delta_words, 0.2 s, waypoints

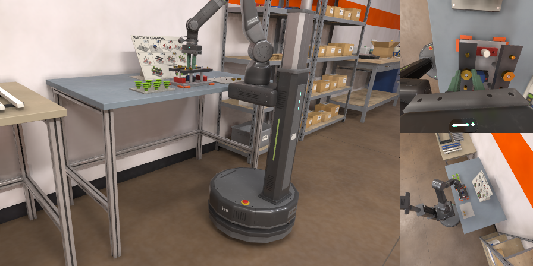R -41 190 1698, 0 100 0, -79 0 62, 25. Base. Camera 1153, 1 33 94, 100 -5 0

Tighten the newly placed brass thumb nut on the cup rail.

R right 0 cw 28 close 24 B500500500
